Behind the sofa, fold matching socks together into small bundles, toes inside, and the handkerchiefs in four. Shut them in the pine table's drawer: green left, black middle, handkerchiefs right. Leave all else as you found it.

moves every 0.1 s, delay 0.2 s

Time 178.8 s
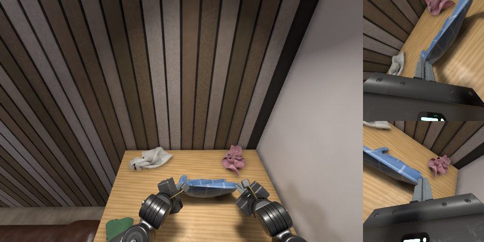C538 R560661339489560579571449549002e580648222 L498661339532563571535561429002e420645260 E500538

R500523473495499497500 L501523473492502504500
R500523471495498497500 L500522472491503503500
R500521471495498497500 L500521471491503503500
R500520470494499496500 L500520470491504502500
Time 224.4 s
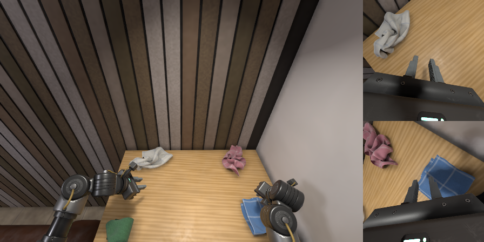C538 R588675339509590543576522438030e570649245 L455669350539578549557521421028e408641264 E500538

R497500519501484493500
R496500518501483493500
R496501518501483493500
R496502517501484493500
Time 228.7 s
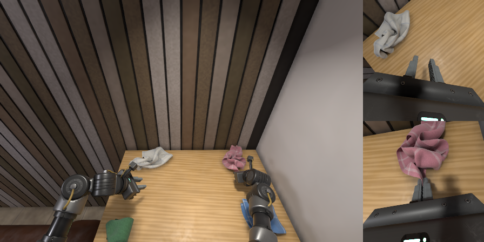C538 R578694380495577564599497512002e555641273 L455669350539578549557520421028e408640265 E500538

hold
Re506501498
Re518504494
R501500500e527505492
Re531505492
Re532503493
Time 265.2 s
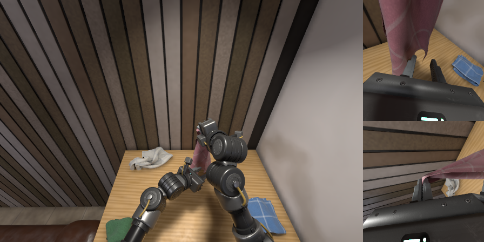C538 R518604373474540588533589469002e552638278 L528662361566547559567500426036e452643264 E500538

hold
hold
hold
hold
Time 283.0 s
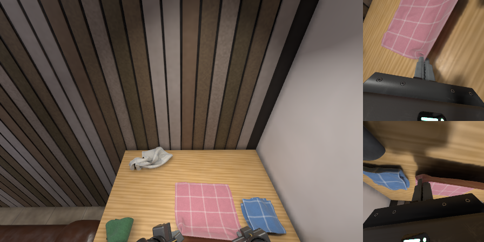C538 R557684305497586551406515470002e571644201 L496684305543575550522545413002e423648218 E500538

R499490509496499501500e492507519 L499490509498501500500
R498485516494499501500e526510541 L499485516496501500500
R498484520492499501500e547509555 L499484522495502500500
R499484523491499501500 L500483527496502501500
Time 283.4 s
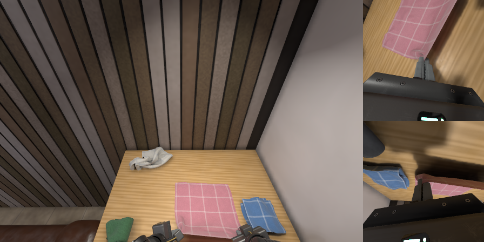C538 R557682308496587548406513469002e572646209 L496682308543576548521544412002e424649223 E500538

R500486525491499500500 L500486528497502502500
R497487527494499500500 L498488529499501503500
R497490528496500499500 L497491529500501504500
R497493529496500499500 L498493531501501506500
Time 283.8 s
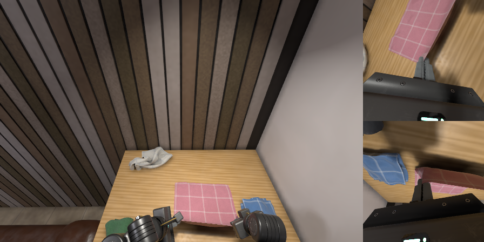C538 R556676317495592539406509467002e581648229 L496675317543579544518540410002e434650235 E500538

R499495530496499498500 L499495532502501507500
R499498530496499498500 L500498532501500508500
R499501530496500497500 L499501530500500507500
R498505528495500497500 L499505529499501506500
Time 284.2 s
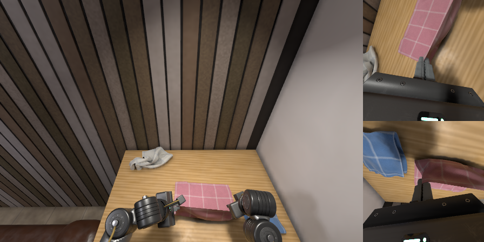C538 R555673329497594534406509466002e579648245 L495673330537582544513542410002e438649249 E500538

R498508527494500497500 L498509528499502506500
R499512526494500497500 L499512528498502505500
R499514526494500496500 L499514527496502504500
R499515524495500496500 L499515525495502504500
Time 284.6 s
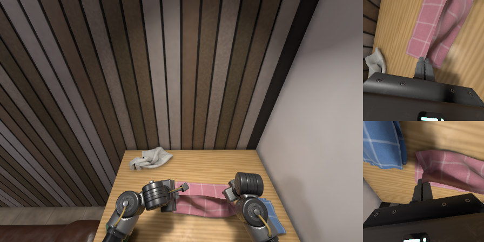C538 R555676340501597526407510465002e575646259 L495676342530585543508542410002e437645263 E500538

R499516523496500497500 L500516524494502503500
R499518521496500497500 L499518522493502502500
R499519520497500497500 L499520521491503502500
R499521519498499498500 L499521519490503504500
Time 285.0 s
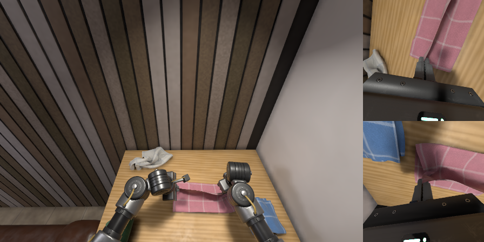C538 R554682350506598519407512464002e570643269 L495682352527590535504535407002e440640275 E500538

R500522516499499498500 L500521517490502506500
R500518512 L500518512492500507500
R500513507501500499500 L500512507494500507500
R500506503 L499506503497500505500
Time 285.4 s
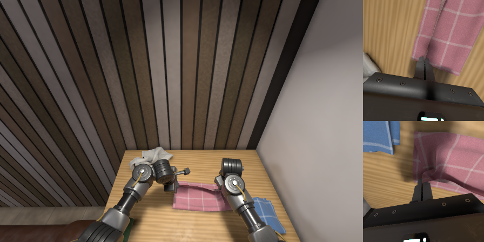C538 R554691357509598515408514463002e565641274 L495691360522595522499522403002e444632287 E500538

hold
hold
hold
hold
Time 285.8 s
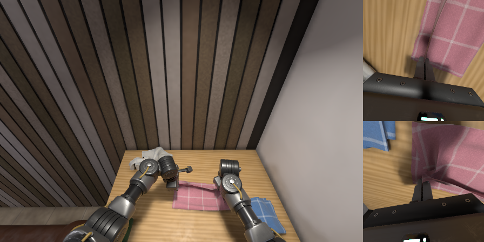C538 R554694359509598516408515463002e563641275 L495693362517597518498519402002e446630291 E500538

hold
hold
hold
hold
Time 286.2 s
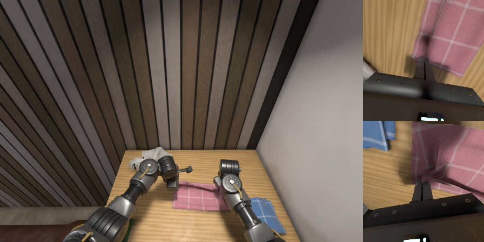C538 R554694359509598516408515463002e563641275 L495693362517597518498519402002e446630291 E500538

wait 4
R501498503500500500519 L499497501500500500521
R503495506500500500523 L498494504500499500524
R506494510501499500500 L498493511502499500500
R509493513503498500513 L497494516504499500508
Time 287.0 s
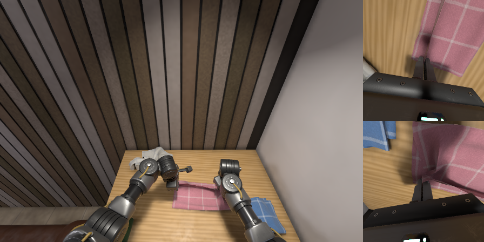C538 R555693360509598516408515463015e564640276 L494692362517597518498519402019e446630291 E500538

R508489513504496500500 L496491516507499500500
R505484510505494500500 L494487512508499499500
R502481506505493500500 L493484506508498499500
R501479503504493500500 L493481503507497498500
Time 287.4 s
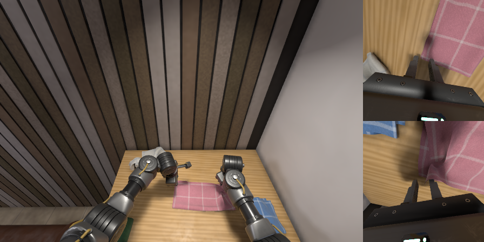C538 R557688364508597522410517459028e564639277 L493689368517595526500526404027e443629292 E500538

R500479502503494500500 L493481502506496498500
R500480501503494500503 L494481501505496498500
R500484500502495500500 L496484501503497498500
R500488500502497500500 L496489500502498499500
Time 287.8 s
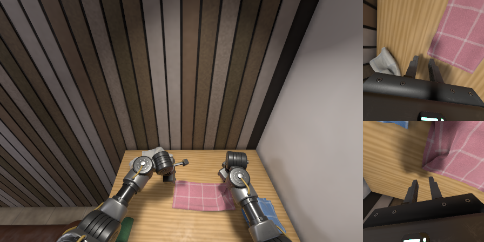C538 R558680366506596527414519452028e566640276 L490681369518592535505535406027e440632288 E500538

R500493500 L498494500
hold
hold
hold
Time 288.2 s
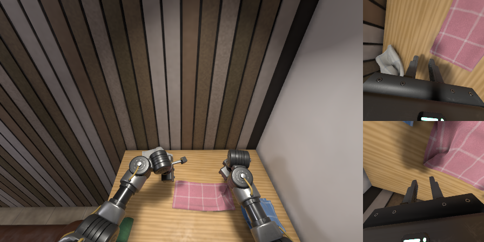C538 R558677366505595529416520450031e567640275 L489678369518591537507536407027e439633287 E500538

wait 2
R499499499500496498500 L498499500501499499500
R498499499500493497500 L496497499501497498500
R497499498500489495500 L494496499501495498500
R496499498500486494500 L492495498502493497500
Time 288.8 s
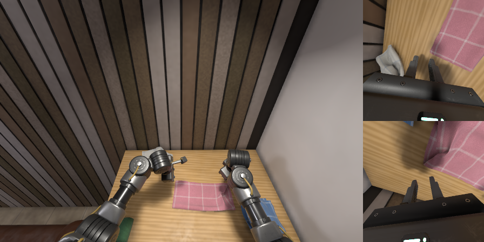C538 R558676365506595529418521447031e568640275 L488678369518591538509537407027e439634286 E500538

R495498497500483493500 L491494498502492497500
R495498497501483492503 L490494498502492497500
R495498497501484492500 L491495498502492497500
R495499497500483493500 L490496498502492497503
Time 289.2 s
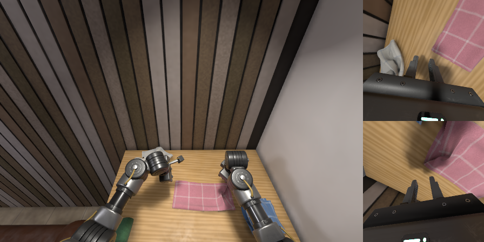C538 R556676365508595531432528432031e570641274 L485675368518589542519538410027e437636283 E500538

R494499497499483494500 L490495498502493497500
R494499497500484493500 L489495498501493496500
R494499497500484493500 L490496498501492496500
R494500496499483493500 L490496498501492496500
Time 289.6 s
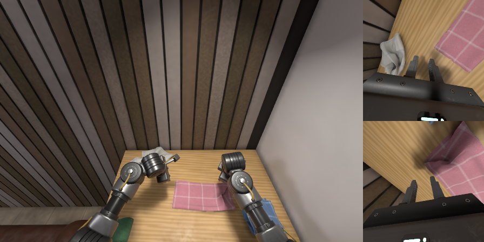C538 R554675363510594533453534419034e572641273 L481674368517587546530540413030e434638279 E500538

R494500496499483494503 L490497498501492497500
R493500496499483494500 L489497498501492497500
R493500497499483494500 L489497498501492496500
R492500496500484494500 L488497497500492496500
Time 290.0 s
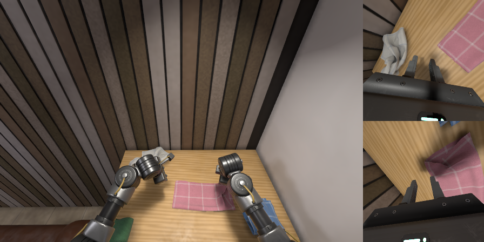C538 R551675362511593535477537410037e574641272 L477672367516586549542539418030e433640275 E500538

R492500496500484494500 L488497497500493496500
R492501496500483495500 L488497497500493497500
R492501496499483495500 L488498497500492497500
R491501495500483495503 L487498497500492497500
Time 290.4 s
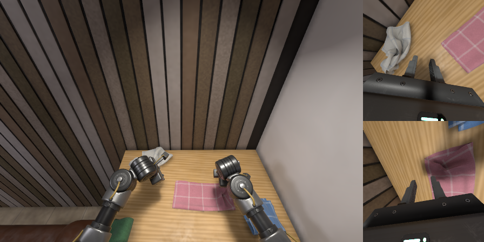C538 R548675361511592538502538407037e574642271 L472671366516585551552536423030e432642272 E500538

R491501495500483495500 L487498496500492497500
R491502495500483495500 L487498496500492497500
R491502495500483495500 L487497496500492497500
R490502496500483495500 L487498497500492496500
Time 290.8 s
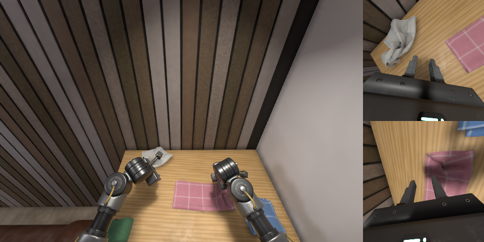C538 R545676359508591540527536411040e574643269 L467670364514584552562534429030e431643268 E500538

R490502496500483495500 L487499497500492496500
R490502495499483495503 L487499498500492497500
R490503494499483494500 L487499499500492497500
R490503495499484494500 L487499499500491496500
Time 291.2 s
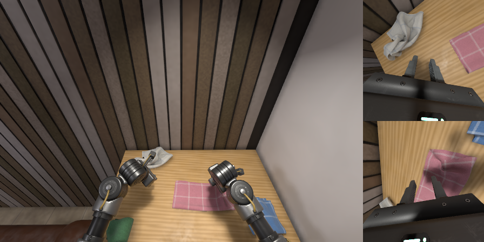C538 R541677357505591541550533420040e573644267 L462669363512583554572530437030e431644265 E500538

R491504495500484493500 L488500499500491496500
R491503495499484493500 L489500500500491496500
R490504494499483493500 L488500500500491496500
R489504494499483493500 L488501500500491496500
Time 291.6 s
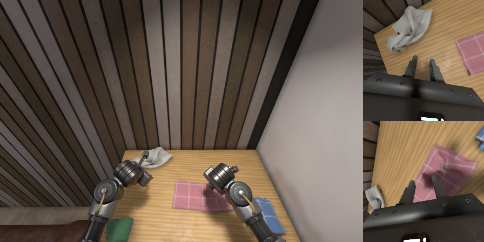C538 R537678355504591541570527434043e573644267 L457669363510583555580526446030e430645263 E500538

R489505494498484492500 L488501500500491495500
R489505495498484492503 L488501500500491495500
R489506495498484493500 L489501500499490495500
R490506494498484493500 L489501500499490496500
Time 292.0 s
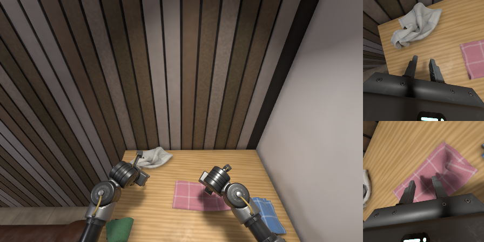C538 R532680352505591540587516454043e573643268 L451670363508582556589520458030e430646261 E500538

R490507494497483493500e495498506 L488501500500490496500
R490509494496484493500 L487501500501490496500
R492512495494485494500 L486502500501489495500
R493515496492486496500 L486503501501489496500
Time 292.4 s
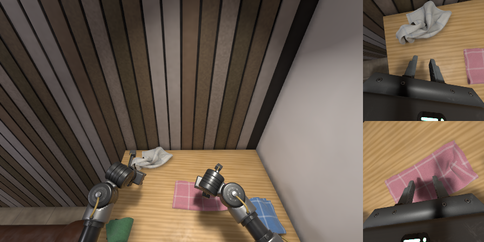C538 R528683350505592538597505475046e572642270 L446670363505582557595514471030e428646260 E500538

R496517498489488498500 L488503502501490497500
R497517498486491500500 L491503503502492499500
R498515499487494501500 L493502502502494500500
R498511499490496501500 L495502501501496500500
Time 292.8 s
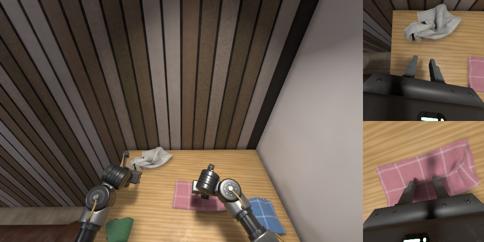C538 R526689349503596527600499490046e563642272 L442671364501581558598510484030e423646259 E500538

R499506499
R500502499498500500500 L500500500500499500500
hold
hold
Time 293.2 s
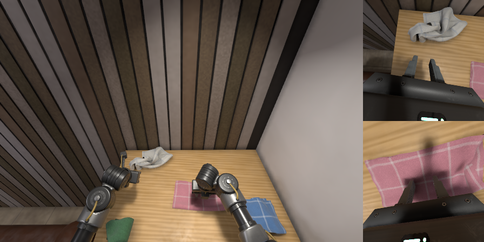C538 R525693348501599516600500495046e558641274 L441672364499580559599510489030e420645259 E500538

hold
R500500500
R500502500
R500503500
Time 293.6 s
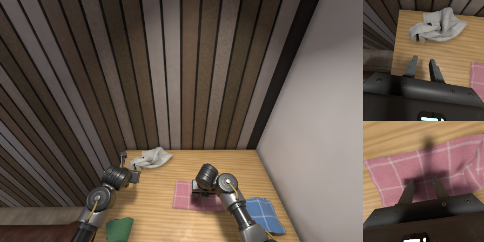C538 R526693348501599515600500495046e558641274 L440672364498581559599510489030e420645259 E500538

R501503500
R501503500
R500504500
R499504500
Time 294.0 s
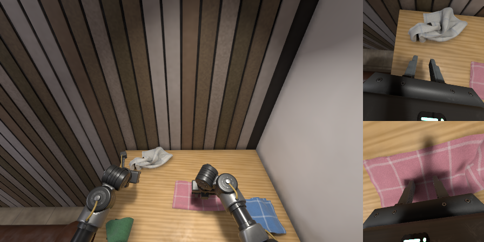C538 R526694348501599515600500495046e559641274 L440672364498580559599510489030e420645259 E500538

R500504500
R500502500500500500493
R500501500
hold
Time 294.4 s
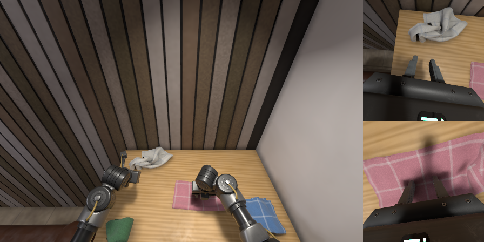C538 R526696349501599516600500495046e560641274 L440672364498580559599510489030e420645259 E500538

R500502500
hold
R500503499
R500503499500500500490
R500503500500500500490
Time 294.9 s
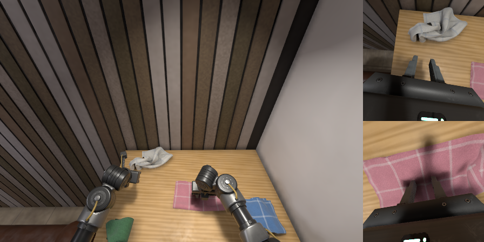C538 R525696349501599516600500495039e560641275 L440672364498580559599510489030e420645259 E500538

R501503500500500500504
hold
R501504500500500500496
hold
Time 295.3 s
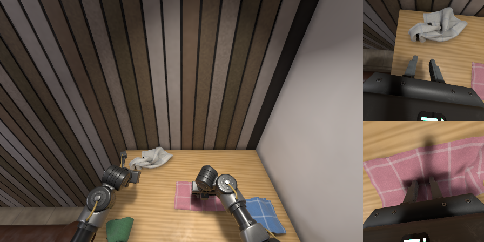C538 R525696349501599516600500495033e560641275 L440672364498580559599510489030e420645259 E500538

R501503500
R501503500499500500491
hold
R500503499500500500503
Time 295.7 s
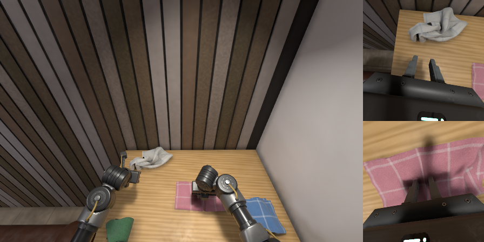C538 R526696349501599515600500495023e560641275 L440672364498580559599510489030e420645259 E500538

R500503499500500500495
hold
hold
hold
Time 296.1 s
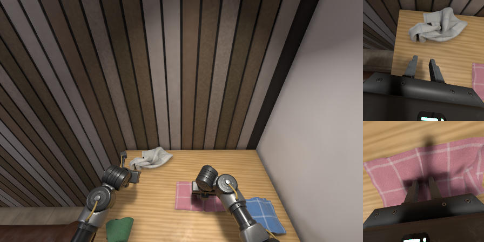C538 R525696349501599515600500495019e560641275 L440672364498580559599510489030e420645259 E500538

R500504500500500500492
hold
R500503500
hold
